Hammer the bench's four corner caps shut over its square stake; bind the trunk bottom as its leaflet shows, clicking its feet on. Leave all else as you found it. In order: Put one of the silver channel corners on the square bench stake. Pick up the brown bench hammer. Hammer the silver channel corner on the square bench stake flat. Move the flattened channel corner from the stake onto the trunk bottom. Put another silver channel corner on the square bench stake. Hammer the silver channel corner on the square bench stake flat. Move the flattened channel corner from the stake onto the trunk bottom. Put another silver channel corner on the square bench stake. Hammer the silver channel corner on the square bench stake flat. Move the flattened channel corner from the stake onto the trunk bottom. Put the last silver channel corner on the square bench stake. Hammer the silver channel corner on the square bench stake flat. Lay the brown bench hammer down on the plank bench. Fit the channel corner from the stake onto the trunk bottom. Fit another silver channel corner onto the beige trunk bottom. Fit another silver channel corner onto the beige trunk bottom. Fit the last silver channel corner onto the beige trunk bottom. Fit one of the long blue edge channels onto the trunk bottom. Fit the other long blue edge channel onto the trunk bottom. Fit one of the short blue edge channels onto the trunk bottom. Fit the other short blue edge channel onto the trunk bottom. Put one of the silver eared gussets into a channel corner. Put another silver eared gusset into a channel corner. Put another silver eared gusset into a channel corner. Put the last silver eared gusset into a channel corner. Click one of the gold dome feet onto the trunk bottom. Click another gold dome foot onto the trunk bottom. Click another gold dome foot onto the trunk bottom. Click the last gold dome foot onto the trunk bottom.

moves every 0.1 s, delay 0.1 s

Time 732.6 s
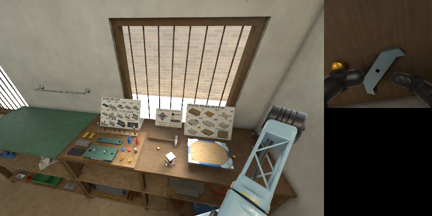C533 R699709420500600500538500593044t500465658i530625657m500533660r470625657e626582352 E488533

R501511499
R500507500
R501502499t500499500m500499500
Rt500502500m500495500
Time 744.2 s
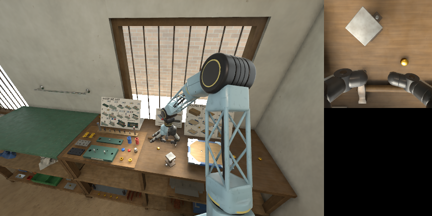C533 R508683415500600499400500508032t500471657i530625657m500526660r470625657e549531345 E488533

R472510516501465501500
R472517515501465500500
R474523514500467500500
R481530510500475501500
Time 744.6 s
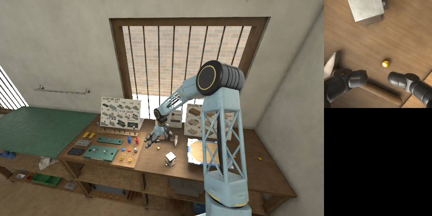C533 R497689421501600499409500459032t500471657i530625657m500526660r470625657e549540356 E488533

R489534506501485501500
R495532502501493501500
R497526500
R500515500501500500500
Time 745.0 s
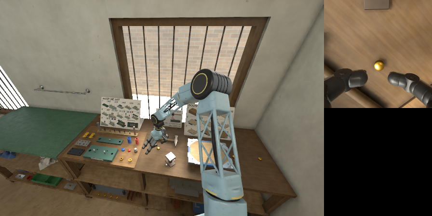C533 R494701422500600499416500446032t500471657i530625657m500526660r470624657e548547363 E488533

hold
hold
hold
hold
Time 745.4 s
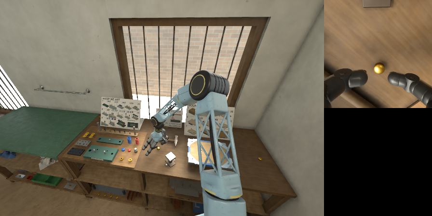C533 R494703422500600500416500446032t500471657i530625657m500526660r470624657e546549364 E488533

R501500500
hold
R502500500
R501500500
hold
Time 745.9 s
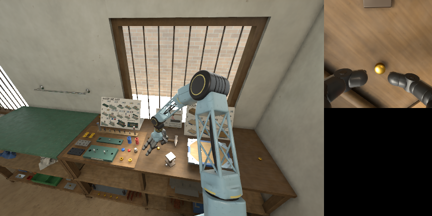C533 R494703422500600500416500446032t500471657i530625657m500526660r470624657e547549364 E488533

hold
R496509502
R492518505
R492521505
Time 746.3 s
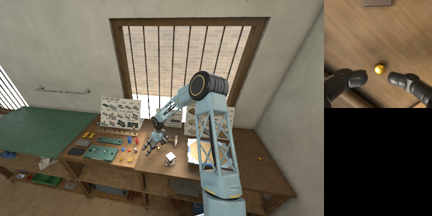C533 R492707423500600500416500446032t500471657i530625657m500526660r470624657e545551367 E488533

R496516503
R499511501
R499510500
R499507499
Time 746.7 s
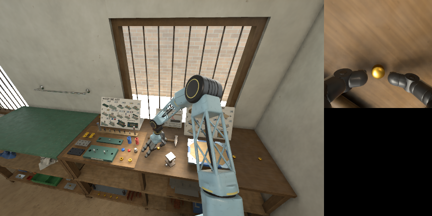C533 R491712424500600500416500446032t500471657i530625657m500526660r470624657e543555369 E488533

R500502499t500502500m500498500
Rt500505500m500495500
Rt500508500m500491500
Rt500511500m500490500
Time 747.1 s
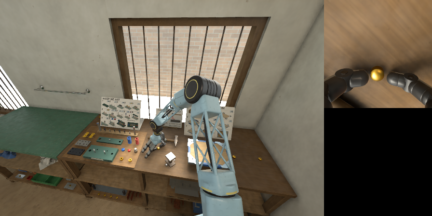C533 R491713424500600500416500446023t500475657i530625657m500522660r470624657e543556370 E488533

Rt500500499i500499501m500498499
Rt500500499i500496503m500497497r500497502
Ri500495505m500496497r500495504
Rt500502499i500494505r500495504
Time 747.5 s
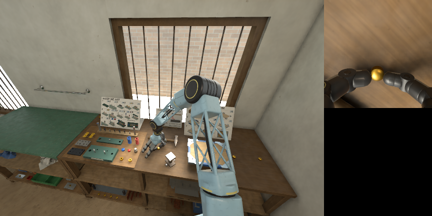C533 R491713424500600500416500446017t500477657i530622659m500518659r470622659e543555370 E488533

R501500500i500492506r500492506
Rt500503499i500494504m500497499r500492506
R501499500i500495503r500493505
R500496500i500496503
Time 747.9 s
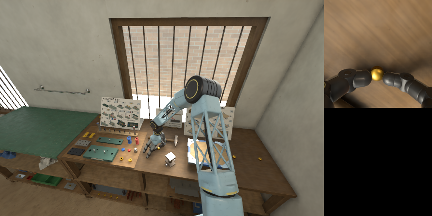C533 R491713424500600500416500446017t500478657i530613666m500518659r470613666e543555370 E488533

R500492500m500496499
R500489500
R500486500r500499501
R499480500e508491493
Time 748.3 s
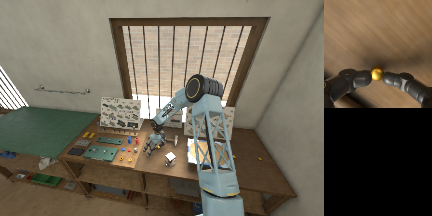C533 R492709424500600500416500446016t500478657i530611668m500518659r470611667e544553368 E488533

R499473500e509488489
R503469500
R505469500499502500500
R507473501499510500500
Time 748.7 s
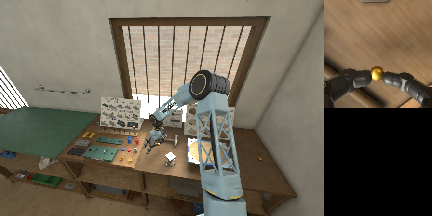C533 R492697424500600500415500447016t500478657i530611668m500517659r470611668e548546362 E488533

R509478501500520500500
R513481500500529500500
R516482500500534500500
R519485500500536500500
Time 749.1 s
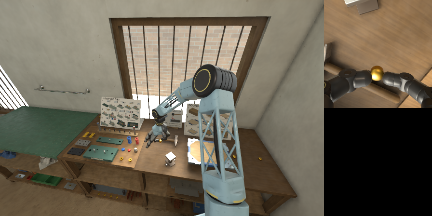C533 R497688424500600500402500482016t500478657i530611668m500517659r470611668e547540356 E488533

R520489501500537499500
R520492500499537499500
R520494500499536500500
R520495500500536500500
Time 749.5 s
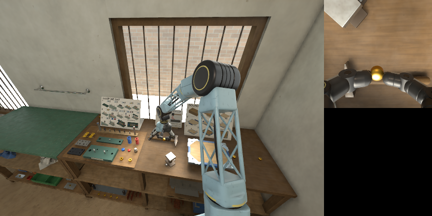C533 R504685424500600500404500528016t500478657i530611668m500517659r470611668e545536352 E488533

R519496500500536499500
R518498500500536499500
R518499501500536499500
R518499500501537500500
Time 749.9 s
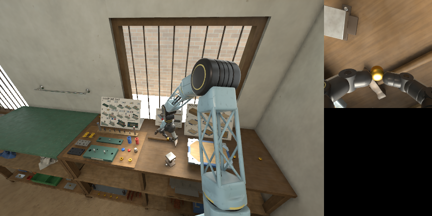C533 R513684425500600500436500577016t500478657i530611668m500517659r470611668e542533348 E488533

R518499500501537500500
R518500500500537500500
R517500500500536499500
R516500500500536499500
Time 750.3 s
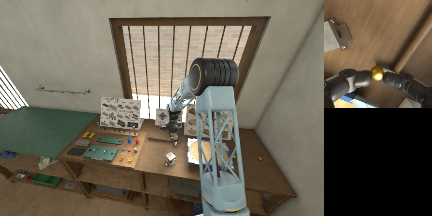C533 R521684425500600500484500599016t500478657i530611668m500517659r470611668e539532346 E488533

R516499500500536500500
R518500500500536500500
R518500500500537499500
R517500500500537499500
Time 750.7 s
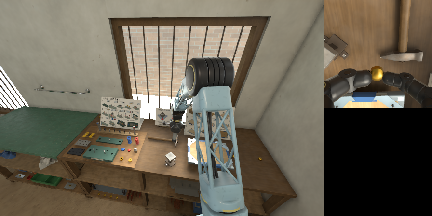C533 R527684425500600500530500595016t500478657i530611668m500517659r470611668e536531345 E488533

R517499500501536500500
R518500500501536500500
R519499500500537499500
R518500501500536499500
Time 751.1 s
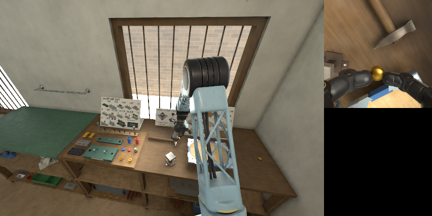C533 R534684425500600500574500567016t500478657i530611668m500517659r470611668e533531345 E488533

R518500501500536499500
R519500500500536500500
R519500500500537500500e497501502
R521501500501537499500
